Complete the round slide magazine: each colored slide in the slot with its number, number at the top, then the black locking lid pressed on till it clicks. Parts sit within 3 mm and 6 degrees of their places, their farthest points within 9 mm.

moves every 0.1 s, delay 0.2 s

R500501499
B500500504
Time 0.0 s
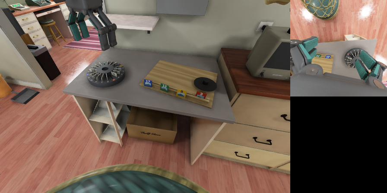C546 R461539349500600500419500558112e568505304

B500500515
R499500498 B500500530
B500500545
R498501499 B500500557
R498501499 B500500565
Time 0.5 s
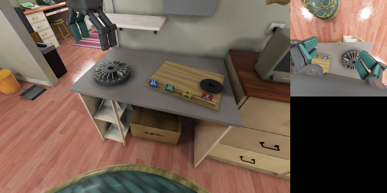C546 R461539349500600500419500558112e570505302

B500500570
R498500498 B500500572
B500500571
B500500566
B500500557
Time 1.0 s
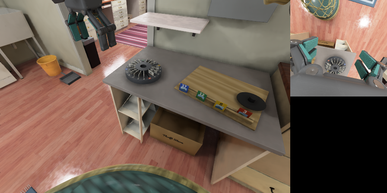C546 R460539349500600500419500558112e570505302

B500500545
B500500532
R501500499 B500500516
hold
R501500499
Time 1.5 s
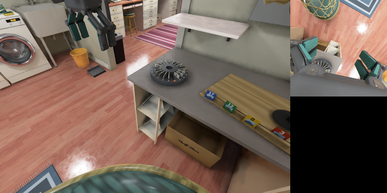C546 R460539349500600500419500558112e568505303

R500501499
hold
hold
R500501499500500500460
R503501498500501500460e509502499
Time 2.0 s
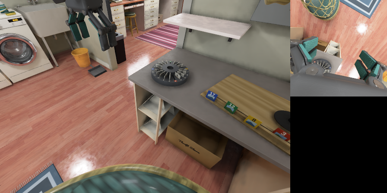C546 R461539349500600500419500558112e568505304

R507501497500503500460e512496494
R514500496500505500460e518491489
R521500495500507500460e525494489
R530500494500510500462
R536500493500512500500
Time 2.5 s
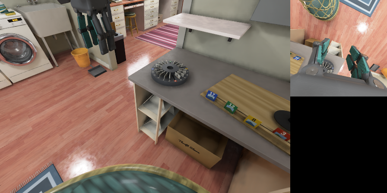C546 R465540348500600500422500563057e571501300

R539500492500514500500
R540500492500514500500
R541500492500514500500
R542500492500515499500
R542500492500515499500
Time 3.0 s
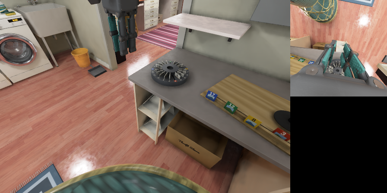C546 R486540344500600500439500579024e589498291

R542500492500514500500
R542500492500514500500
R542501492500514500500
R540500492500514499500
R541500492499514499500
